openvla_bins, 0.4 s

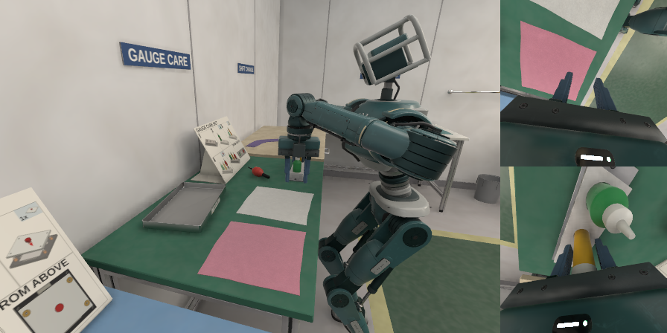R 255 -33 1306, -7 87 49, -93 11 -34, 42. L 136 34 723, 0 94 34, 99 5 -14, 41. Base. Camera 1324, -1 -94 -33

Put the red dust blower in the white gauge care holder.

129 116 122 128 128 128 112 128 128 128 128 128 128 94 128 128 128
